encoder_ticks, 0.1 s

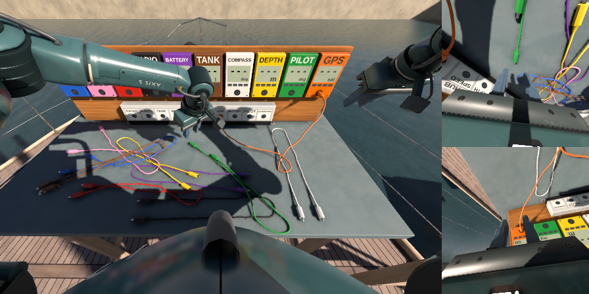R joints 127 73 -113 108 -94 73 -145, 503 -369 212, 50 0 -86, -1 100 0, 31. L joints 108 16 -118 88 -91 77 -65, 535 104 79, 27 25 -93, -69 72 0, 31. Torso joints 361. Base. Head 0 46. Camera 110 0 440, 70 0 -72, 0 -100 0
3489,2876,758,3279,983,2879,399,31,3282,2231,706,3055,1009,2923,1304,31,361,0,0,2048,2048,2570

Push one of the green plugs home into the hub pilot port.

3489,2875,758,3279,983,2879,399,31,3282,2229,702,3054,1002,2922,1306,31,361,0,0,2048,2047,2570
